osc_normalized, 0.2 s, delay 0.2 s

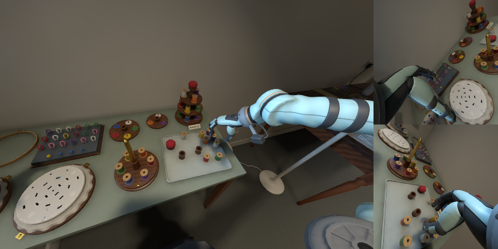R 439 -268 173, 0 1 -100, 82 57 1, 40, tips 13 13 104, 20 66 105, 6 66 105. L 435 323 295, -5 -7 -100, -98 18 4, 81, tips 13 10 103, 20 -89 104, 6 -90 105. Base. Head -20 31. Camera 211 -30 518, 64 -29 -71, -33 -94 9

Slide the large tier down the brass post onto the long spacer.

[0.000, 0.000, 0.000, 0.000, 0.000, 0.000, 0.01, 0.000, 0.000, 0.000, 0.000, 0.000, 0.000, 0.000, 0.000, 0.000, 0.051, -0.058, 0.001, 0.038, -0.016, 0.015, -1.00, 0.000, 0.000, 0.000, 0.000, 0.000, 0.000, 0.000, 0.000, 0.000, 0.000, 0.000, 0.000, 0.000, 0.000]
